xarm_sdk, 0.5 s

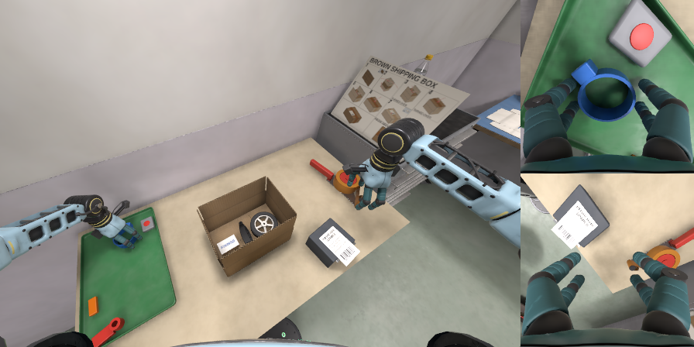R 464 -307 241, -1 0 -100, 100 0 -1, 69, tips 19 -43 131, 19 42 131, -19 43 131, -19 -43 131. L 419 512 23, 0 0 -100, -39 -92 0, 83, tips 19 50 131, 19 -49 132, -19 -50 131, -19 50 131. Base. Head 0 50. Camera 131 1 731, 65 0 -76, 0 -100 0
right.set_servo_cartesian([464.4, -307.1, 241.0, -179.7, 0.0, 90.0])
right.set_gripper_position(526)
right.move_thumb(18.7, -43.1, 131.1)
right.move_index(18.6, 42.3, 131.3)
right.move_middle(-18.6, 42.7, 131.2)
right.move_ring(-18.6, -42.8, 131.4)
left.set_servo_cartesian([419.4, 511.5, 23.0, 179.9, 0.0, -22.9])
left.set_gripper_position(633)
left.move_thumb(18.5, 49.8, 131.4)
left.move_index(18.6, -49.5, 131.5)
left.move_middle(-18.6, -49.6, 131.3)
left.move_ring(-18.6, 50.0, 130.9)
base.move(0.0, 0.0, 0.0)
head.move(0.0, 49.6)

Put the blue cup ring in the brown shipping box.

right.set_servo_cartesian([464.6, -307.1, 241.0, -179.7, 0.0, 90.0])
right.set_gripper_position(529)
right.move_thumb(18.7, -43.2, 131.1)
right.move_index(18.6, 42.7, 131.3)
right.move_ring(-18.6, -43.0, 131.4)
left.set_servo_cartesian([419.3, 512.7, 23.2, 179.9, -0.1, -22.9])
left.set_gripper_position(473)
left.move_thumb(18.5, 38.5, 131.4)
left.move_index(18.6, -38.5, 131.5)
left.move_middle(-18.6, -38.3, 131.3)
left.move_ring(-18.6, 37.6, 130.9)
base.move(0.0, 0.1, 0.0)
